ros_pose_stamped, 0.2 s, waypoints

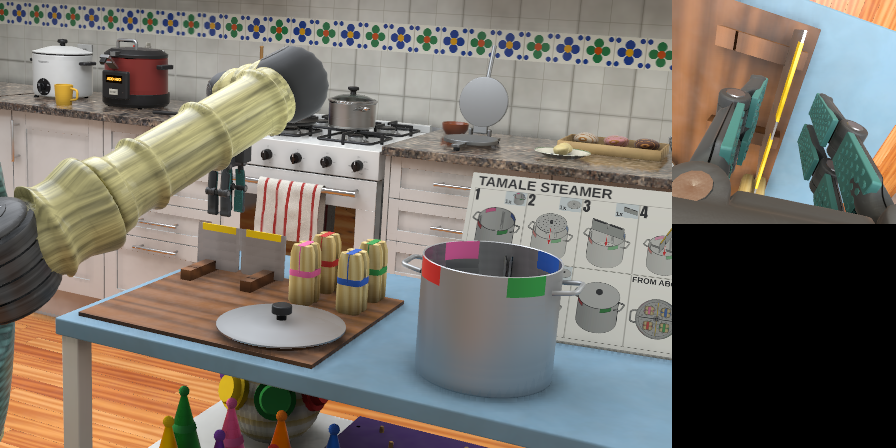R 815 131 152, 1 0 -100, 97 22 1, 40. Camera -543 -1225 566, 77 60 -23, 63 -78 5
pose: {position: {x: 0.8149, y: 0.1311, z: 0.1521}, orientation: {x: 0.623, y: 0.782, z: 0.002, w: 0.003}}
gripper: {position: 0.0400}

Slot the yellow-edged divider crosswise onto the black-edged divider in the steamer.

pose: {position: {x: 0.8154, y: 0.1318, z: 0.1439}, orientation: {x: 0.623, y: 0.782, z: 0.002, w: 0.003}}
gripper: {position: 0.0220}
